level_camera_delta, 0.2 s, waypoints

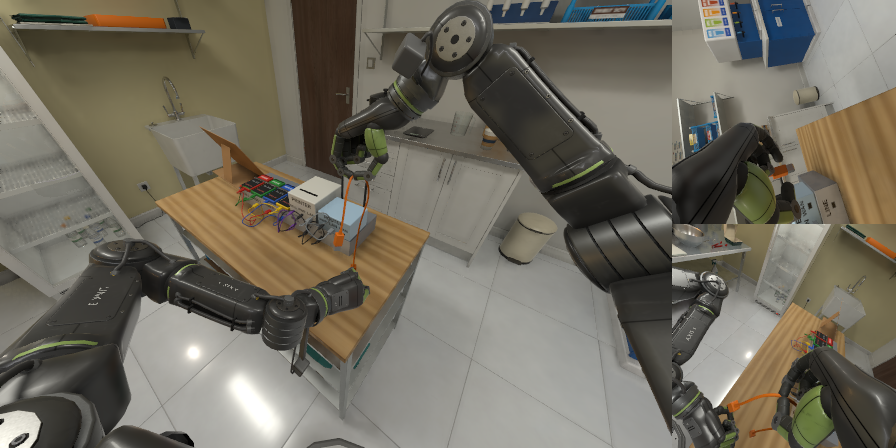R 28 191 356, -11 98 -14, -81 -1 58, 0, tips 18 36 105, 20 49 108, 7 45 64, -10 43 57, -22 42 52. L 20 466 338, -1 54 84, -100 0 -1, 16, tips 17 -25 106, 17 -68 107, 6 -43 75, -10 -40 67, -21 -39 60. Base. Head 16 39. Camera 629, 0 63 77, 100 0 0

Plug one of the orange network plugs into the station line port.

R499500501499500500501t500504499i500495496m500500499r500500500l500500500 L525490535499500500501t500501500i500499500m500500500r500500500l500500500 B500500500
